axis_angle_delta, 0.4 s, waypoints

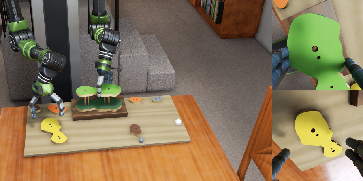R 561 -55 88, 33 11 -94, 17 97 18, 101, tips 0 -60 145, 12 59 146, -12 59 146. L 451 198 133, -2 -2 -100, 89 -45 -1, 98, tips 0 58 146, 12 -57 147, -12 -58 147. Camera 1977 28 1096, -83 17 -54, 18 98 4

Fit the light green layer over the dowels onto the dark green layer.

right position: 0.0 0.0 0.0; thumb: 0.0 0.0 0.0; index: 0.0 0.0 0.0; middle: 0.0 0.0 0.0
left position: 0.0 0.0 -1.2; rotation: -0.26 -0.90 -0.36 0.1; gripper: 8.3; thumb: 0.0 -1.8 0.1; index: 0.0 1.4 0.1; middle: 0.0 1.6 0.1
